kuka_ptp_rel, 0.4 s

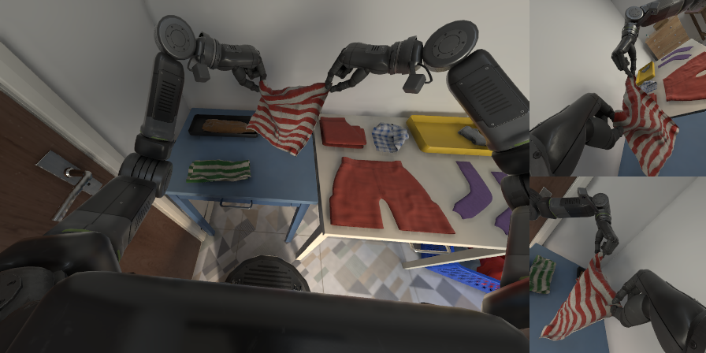R joints 75 47 -55 90 106 -52 -36, 566 -132 1101, 30 38 -88, 33 82 47, 0, tips 14 38 123, 17 52 124, 7 45 62, -11 43 55, -22 42 51. L joints 58 17 -19 91 68 -82 -27, 564 66 1088, 25 -33 -91, -37 83 -40, 0, tips 14 -44 122, 17 -53 124, 7 -45 62, -10 -43 56, -22 -42 51. Torso joints 296. Base. Head 5 55. Camera 83 5 1373, 54 5 -84, 9 -100 0

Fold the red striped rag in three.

; hold
